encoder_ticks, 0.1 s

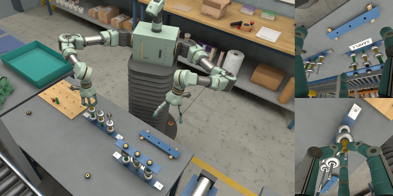R joints 103 50 -104 103 -114 101 43, 494 -284 151, 0 0 -100, -92 39 0, 13, tips 0 -12 146, 13 8 146, -14 8 146. L joints 91 43 -73 106 -126 117 91, 505 183 232, 12 -17 -98, 39 91 -11, 142, tips 0 82 147, 71 -41 147, -71 -41 147. Torso joints 351. Base. Camera 1323 220 1136, -70 -13 -70, -24 97 5
3219,2622,860,3217,748,3196,2533,13,0,-12,146,13,8,146,-14,8,146,3086,2542,1221,3253,620,3378,3086,142,0,82,147,71,-41,147,-71,-41,147,351,0,0,2048

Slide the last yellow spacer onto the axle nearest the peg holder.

3219,2623,860,3218,747,3195,2534,17,0,-15,146,16,10,146,-16,10,146,3086,2542,1221,3253,620,3378,3086,142,0,82,147,71,-41,147,-71,-41,147,351,0,0,2048
